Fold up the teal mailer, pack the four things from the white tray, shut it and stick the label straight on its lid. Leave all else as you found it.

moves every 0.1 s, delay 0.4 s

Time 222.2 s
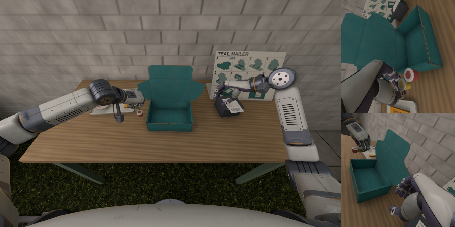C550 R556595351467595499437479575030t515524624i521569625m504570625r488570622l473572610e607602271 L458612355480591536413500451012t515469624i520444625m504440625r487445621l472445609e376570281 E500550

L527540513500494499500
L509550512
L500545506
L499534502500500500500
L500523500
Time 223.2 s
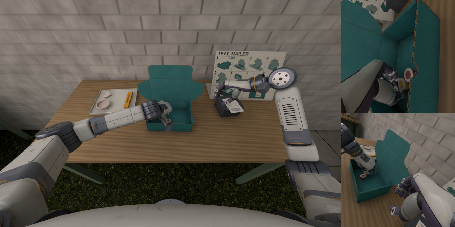C550 R556594351467595499437479575030t515524624i521569625m504570625r488570622l473572610e607602271 L487635359472591529427500431012t515469625i520444625m504440625r487445621l472445609e405589297 E500550

L500500500t500504500i500494500m500496500r499496500l500495500
Lt500512500i500485500m500489500r500485500l499484500
Lt500512500i500485501m500489500r501487500l500483500
Lt500506500
Lr500494500l501493500
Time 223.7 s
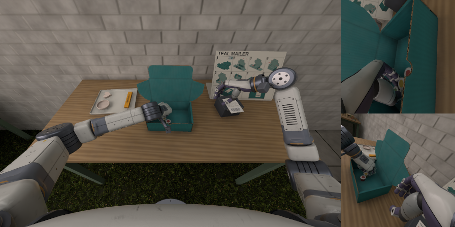C550 R556594351467595499437479575030t515524624i521569625m504570625r488570622l473572610e607602271 L487637359472591530427500431015t516470625i520443625m504438625r487443621l473443609e405590297 E500550

hold
Ll500499500
Lr500499500
Li501500500
L500497500
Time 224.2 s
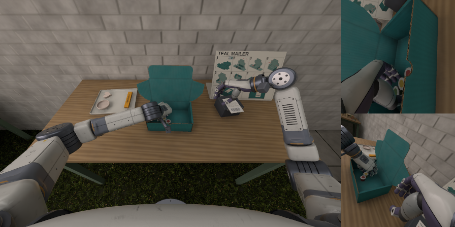C550 R556594351467595499437479575030t515524624i521569625m504570625r488570622l473572610e607602271 L487637359472591530427500431038t516480625i520427626m504427625r487428621l473425610e405590297 E500550

L500492500
L500480500e497488506
L500465500
L500450495
L499442488i500499500l500499500
L483454487500494498500t499512500i500487500m500488500r500488500l500488500
L457479493499484495500t499524500i500475500m500478501r500480501l500480497
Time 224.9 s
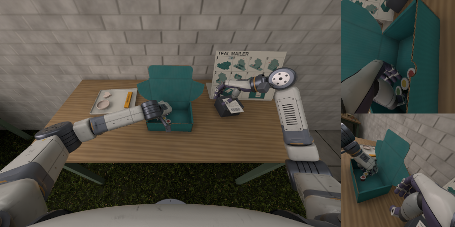C550 R556594351467595499437479575030t515524624i521569625m504570625r488570622l473572610e607602271 L487633359472591530427500431038t516480625i521427626m504427625r487426621l473424609e405588298 E500550

L437498499498478492500t500523500m500479501r501481501l500480495e459497472
L431504502498475491500t500517499m500483499r500485499e457496467
L432503507498475491500i500494499r500490499l500494497
L435503514498476492500l499497499
L436503521498477492500
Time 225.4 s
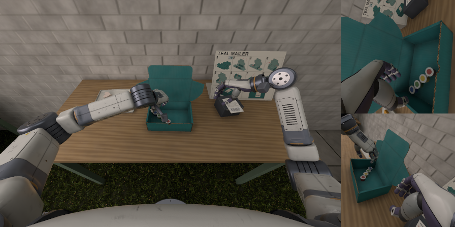C550 R556594351467594499437479575030t515524624i521569625m504570625r488570622l473572610e607602271 L479611355473592527434502425061t515491625i521414626m504415626r487415622l473412609e398580298 E500550

L436503526498477492500l500499500
L437502528499477492500
L437502528499477493500e489492490
L438502528499478492500e493492495
L438502529499478492500e496494498
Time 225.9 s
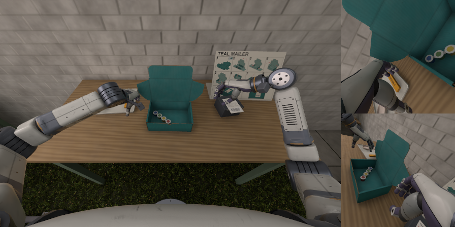C550 R556594351467595499437479575030t515524624i521569625m504570625r488570622l473572610e607602271 L449613358478597514468507406093t515508624i522400625m504399625r487399622l472399604e380578283 E500550

L438503529499477492500
L438503528498477493500
L447513524499481494500
L461530518500486495500
L477533510500491498500
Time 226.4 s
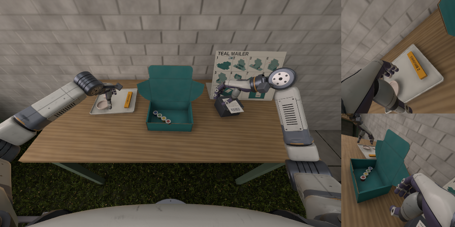C550 R556594351467595499437479575030t515524624i521569625m504570625r488570622l473572610e607602271 L414614373490599504513505401094t515508624i522399625m504399625r487399622l473400605e375574278 E500550

L490519505
L499504501
hold
hold
L501513501
